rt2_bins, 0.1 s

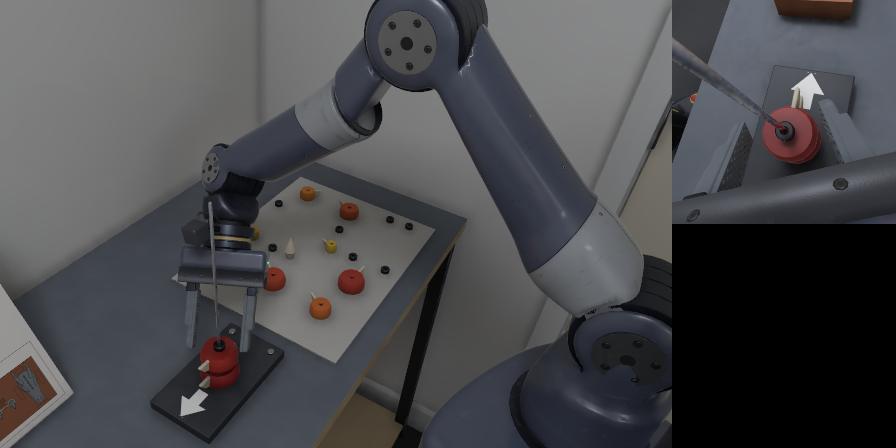R 401 311 82, -52 40 -75, 62 79 -2, 60. Base. Camera -69 516 661, 62 -51 -60, -58 -81 8

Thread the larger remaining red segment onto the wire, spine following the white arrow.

0 132 125 130 128 128 128 115 128 128 128
